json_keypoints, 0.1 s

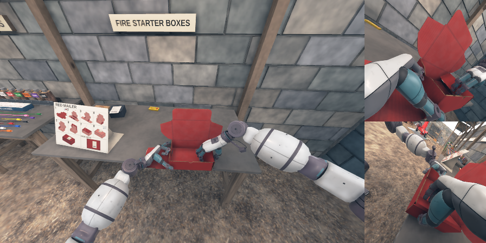R 641 -103 839, 0 3 -100, -7 100 3, 52, tips 22 22 153, 29 93 154, 5 95 154. L 658 110 814, 5 -95 -30, -99 -1 -15, 113, tips 37 27 146, 30 -52 80, 9 -161 148. Base. Camera 199 8 1456, 78 7 -62, 10 -100 0
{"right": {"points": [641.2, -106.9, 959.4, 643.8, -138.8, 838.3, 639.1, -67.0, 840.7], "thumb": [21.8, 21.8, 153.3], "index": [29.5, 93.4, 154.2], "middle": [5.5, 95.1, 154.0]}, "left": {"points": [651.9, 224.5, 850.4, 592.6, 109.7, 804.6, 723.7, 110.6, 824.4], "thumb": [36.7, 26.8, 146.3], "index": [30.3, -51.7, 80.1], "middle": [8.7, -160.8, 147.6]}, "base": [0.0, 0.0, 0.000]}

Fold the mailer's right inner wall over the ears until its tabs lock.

{"right": {"points": [641.4, -110.1, 954.8, 642.1, -132.5, 833.5, 638.6, -75.7, 836.4], "thumb": [21.6, 31.4, 152.2], "index": [30.5, 93.4, 155.2], "middle": [6.4, 92.8, 154.8]}, "left": {"points": [651.8, 222.8, 848.9, 600.2, 107.8, 804.5, 716.6, 109.1, 821.5], "thumb": [34.9, 23.9, 147.6], "index": [30.3, -51.7, 80.0], "middle": [8.0, -153.6, 151.5]}}
